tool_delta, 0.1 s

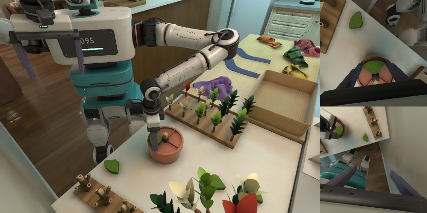R -332 266 491, -18 98 7, -88 -12 -46, 128. L -39 590 479, 0 100 0, -11 0 99, 91. Base. Camera 694, -1 65 76, 100 2 0

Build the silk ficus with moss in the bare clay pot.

R500500500 L500500501500500500515 B500500500
